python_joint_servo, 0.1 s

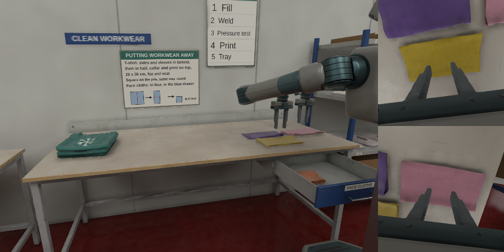R joints 77 23 -82 70 78 -87 46, 728 -153 891, 1 1 -100, 1 -100 -1, 49. L joints 71 32 -78 106 75 -96 71, 574 132 907, -1 1 -100, 0 -100 -1, 49. Torso joints 744. Base. Camera -725 997 1285, 95 -19 -24, -20 -98 -2
right.servo_j([1.342, 0.401, -1.440, 1.225, 1.356, -1.527, 0.808])
right.gripper.move(0.049)
left.servo_j([1.240, 0.554, -1.359, 1.842, 1.308, -1.681, 1.245])
left.gripper.move(0.049)
torso.move(0.744)
base.move(0.000, 0.000, 0.000)

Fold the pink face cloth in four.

right.servo_j([1.317, 0.396, -1.450, 1.222, 1.335, -1.507, 0.813])
